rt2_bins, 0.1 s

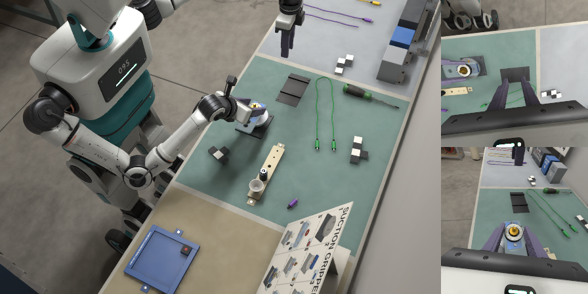R 458 219 93, 15 73 -67, 98 -20 0, 53. L 476 419 186, 0 0 -100, -10 100 0, 35. Base. Camera 906 -639 1243, -33 47 -82, 86 50 -6

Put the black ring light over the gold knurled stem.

0 128 128 128 128 128 128 120 128 128 128 128 128 128 186 128 128 128
